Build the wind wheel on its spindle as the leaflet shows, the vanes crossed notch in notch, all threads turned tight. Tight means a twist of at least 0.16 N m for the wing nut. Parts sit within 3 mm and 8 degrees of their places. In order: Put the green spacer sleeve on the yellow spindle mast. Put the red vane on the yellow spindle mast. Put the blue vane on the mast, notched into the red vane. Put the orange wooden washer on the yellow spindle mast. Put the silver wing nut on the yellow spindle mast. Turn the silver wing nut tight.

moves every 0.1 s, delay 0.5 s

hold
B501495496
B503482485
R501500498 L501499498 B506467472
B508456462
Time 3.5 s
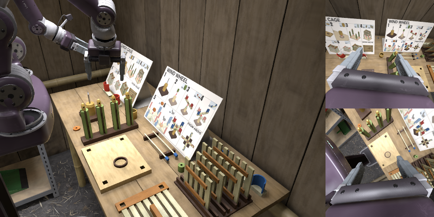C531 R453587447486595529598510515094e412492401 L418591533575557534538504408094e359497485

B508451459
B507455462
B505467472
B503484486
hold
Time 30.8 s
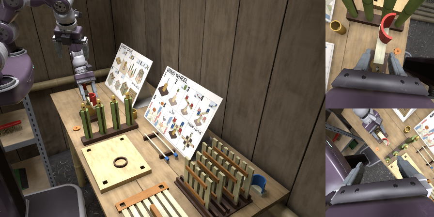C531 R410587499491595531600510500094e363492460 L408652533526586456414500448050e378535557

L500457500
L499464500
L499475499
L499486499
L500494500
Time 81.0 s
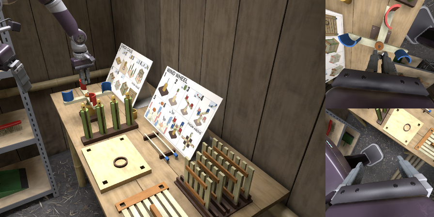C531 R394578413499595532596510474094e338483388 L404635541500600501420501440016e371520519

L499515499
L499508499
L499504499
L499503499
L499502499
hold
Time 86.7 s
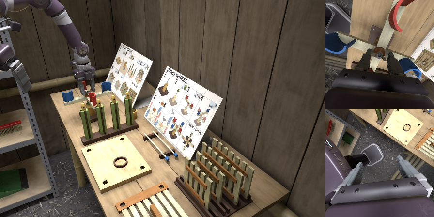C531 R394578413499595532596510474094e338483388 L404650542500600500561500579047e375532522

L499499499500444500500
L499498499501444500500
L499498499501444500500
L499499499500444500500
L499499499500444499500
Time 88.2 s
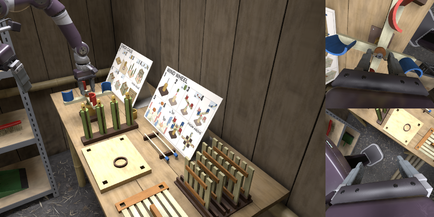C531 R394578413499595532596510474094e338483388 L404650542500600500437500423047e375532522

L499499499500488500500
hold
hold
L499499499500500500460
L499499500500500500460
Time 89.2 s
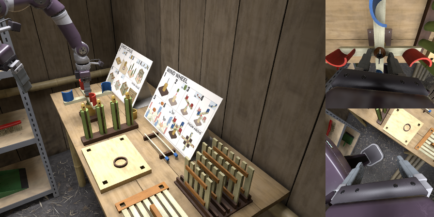C531 R394578413499595532596510474094e338483388 L404649542500600500533500406018e375532522

L499499499500554500500
L499499499500556500500
L499499499500556500500
L499499499500556500500
L499499499499555500500
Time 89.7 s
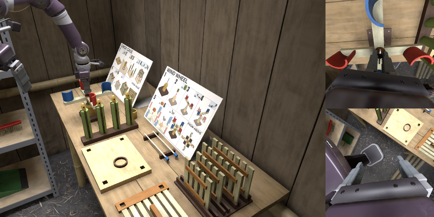C531 R394578413499595532596510474094e338483388 L404649542500600500511500401016e375532522

L499499499500556501500
L499499499500556501500
L499499499500556500500
L499499499499556500500
L499499499500555501500
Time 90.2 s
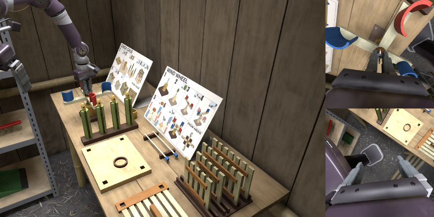C531 R394578413499595532596510474094e338483388 L404650542501600501420501440016e375532522

L499499499500556500500
L499499499500556500500
L499499499500555500500
L499499499500555500500
L499499499500556500500
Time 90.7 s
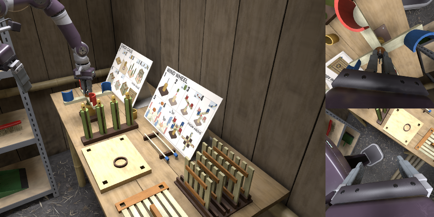C531 R394578413499595532596510474094e338483388 L404650542500600500408500538016e375532522

L499499499500556500500
L499499499500556500500
Re500500500 L499499499500556500500e503499501
L499499499500556500500
L499499499500556500500
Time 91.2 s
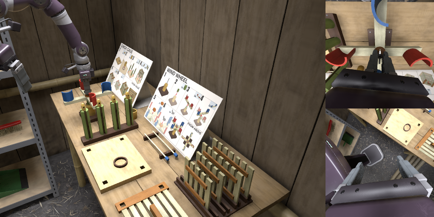C531 R394578413499595532596510474094e338483388 L404650542501600500486500599016e375532522

L499499499500555500500
L499499499500556500500
L499499499500556500500
L499499499500556500500
L499499499500556500500
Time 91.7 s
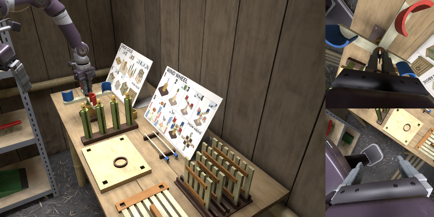C531 R394578413499595532596510474094e338483388 L404650542500600500578500562016e376532523

L499499499500552500500
L499499499500533500500
hold
L499499499500502500500
hold
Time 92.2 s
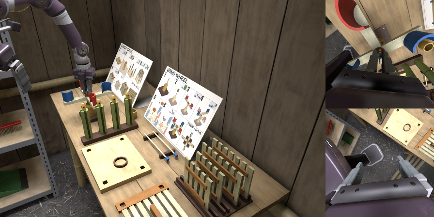C531 R394578413499595532596510474094e338483388 L404650542500600500593500465016e376532523

hold
L499499499500500500530
hold
hold
hold
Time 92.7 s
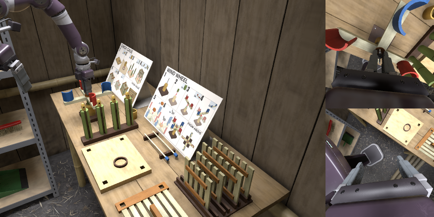C531 R394578413499595532596510474094e338483388 L404650542500600500572500431016e375532523

L500498500501496500500
L499498500501477500500
L499499499500456500500
L499499499500446500500
L499499499500444500500
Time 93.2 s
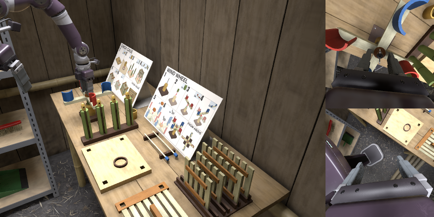C531 R394578413499595532596510474094e338483388 L404650542500600500572500431046e375532523

L499499499500445500500
L499499499501445500500
L499499499501444500500
L499499499500444500500
L499498499500444500500
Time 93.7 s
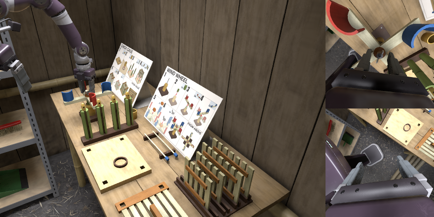C531 R394578413499595532596510474094e338483388 L404650542500600500599500488046e375532522

L499498500500444500500
L500499500500444499500
L499499499500445500500
L499499499500445500500
L500499499501444500500
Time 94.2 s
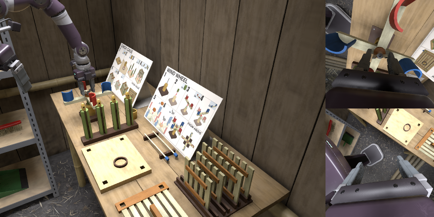C531 R394578413499595532596510474094e338483388 L404650542500600500561500580046e375532522

L499499499501444500500
L499499499500444500500
L499499499500445499500
L499499499500445499500
L499499499500444500500
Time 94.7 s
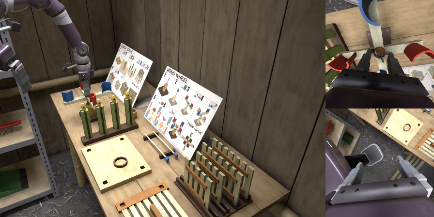C531 R394578413499595532596510474094e338483388 L404650542500600500462500593046e375532522

L499499499500444500500
Re500500500 L499499499500444500500e503498502
L499498499500444500500
L499498500501445500500
L499499500501445499500
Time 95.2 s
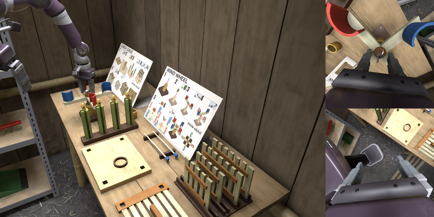C531 R394578413499595532596510474094e338483388 L404650542500600500401500515046e375532522

L499499499501444499500
L499499499500444500500
L499499499500444500500
L499499499500448500500
L500498499500468500500
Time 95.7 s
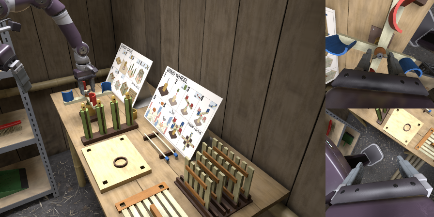C531 R394578413499595532596510474094e338483388 L404649542500600500437500422046e376531523

L499499499500488500500
hold
hold
L499499499501501500460
L499499500501501500460
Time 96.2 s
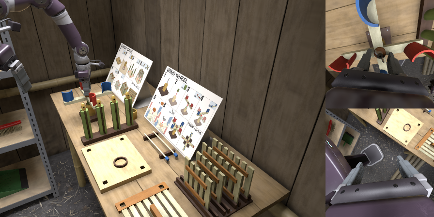C531 R394578413499595532596510474094e338483388 L404649542500600500529500404046e376531523

L499498499500500500460
L499498499500500500484
L499498499500504500500
L499498499500523500500
L499499499500544500500
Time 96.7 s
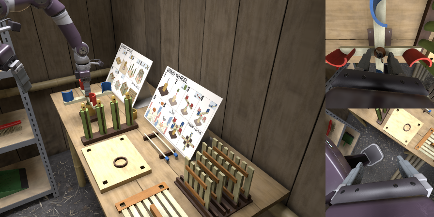C531 R394578413499595532596510474094e338483388 L404650542500600501533501406026e376531522

L499499499500554500500
L499499499499555500500
L499499499499555500500
L499499499500556500500
L499499499500556500500
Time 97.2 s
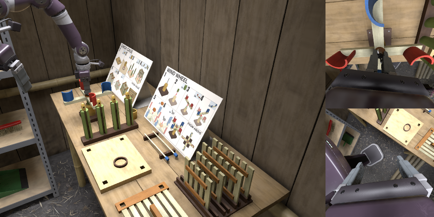C531 R394578413499595532596510474094e338483388 L404650542500600501511501401016e376531522

L499499499500556501500
L499499499500555501500
L499499499500556500500
L499499499500556500500
L499499499500556501500
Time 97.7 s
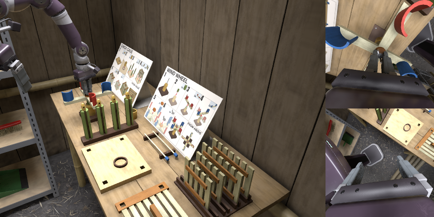C531 R394578413499595532596510474094e338483388 L404650542501600501420501440016e375531522

L499499499500555501500
L499499499500555501500
L499499499500556501500
L499498499500556500500
L499498499500556500500
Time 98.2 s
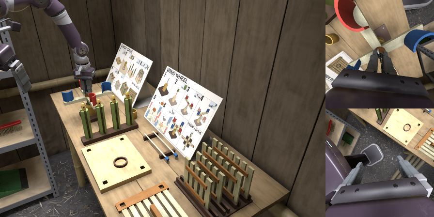C531 R394578413499595532596510474094e338483388 L404650542501600501408500538016e375532522

L499499499500556501500
L499499499500556500500
L499499499500556500500
L499499499500556500500
L499498499500556500500
